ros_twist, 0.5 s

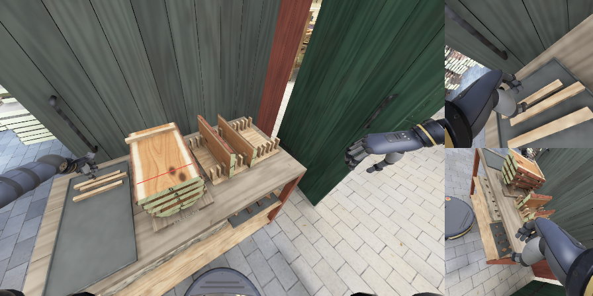R 414 -432 1129, 1 0 -100, 31 95 0, 34, tips 15 22 124, 21 72 125, 4 71 125, -12 72 121, -27 74 109. L 552 626 898, 0 0 -100, -89 -46 1, 28, tips 15 -25 124, 23 -68 125, 7 -69 125, -10 -40 66, -22 -39 59. Base. Head 0 45. Camera 132 0 1498, 71 0 -71, 0 -100 0

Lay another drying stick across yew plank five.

right_twist: {linear: {x: 0.000, y: 0.000, z: 0.000}, angular: {x: 0.00, y: 0.00, z: 0.00}}
right_gripper: {position: 0.034}
right_thumb: {thumb_x: 0.000, thumb_y: 0.000, thumb_z: 0.000}
right_index: {index_x: 0.000, index_y: 0.000, index_z: 0.000}
right_middle: {middle_x: 0.000, middle_y: 0.000, middle_z: 0.000}
right_ring: {ring_x: 0.000, ring_y: 0.000, ring_z: 0.000}
right_little: {little_x: 0.000, little_y: 0.000, little_z: 0.000}
left_twist: {linear: {x: 0.000, y: 0.003, z: -0.007}, angular: {x: 0.00, y: 0.00, z: 0.00}}
left_gripper: {position: 0.029}
left_thumb: {thumb_x: 0.000, thumb_y: 0.000, thumb_z: 0.000}
left_index: {index_x: 0.000, index_y: 0.000, index_z: 0.000}
left_middle: {middle_x: 0.000, middle_y: 0.000, middle_z: 0.000}
left_ring: {ring_x: 0.000, ring_y: 0.000, ring_z: 0.000}
left_little: {little_x: 0.000, little_y: 0.000, little_z: 0.000}
cmd_vel: {linear: {x: 0.000, y: 0.000}, angular: {z: 0.000}}
head: {pan: 0.00, tilt: 0.00}
